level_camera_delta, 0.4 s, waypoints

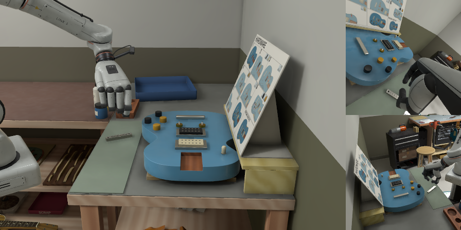R -178 425 1125, 2 100 0, 42 -1 -91, 7, tips 24 46 154, 25 87 157, 9 61 105, -14 57 94, -31 55 85. Base. Camera 512, 0 35 94, 100 0 0

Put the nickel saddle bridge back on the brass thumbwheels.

R488535501500502502501t500500500i500500500m500500500r500500500l500500500 B500500500
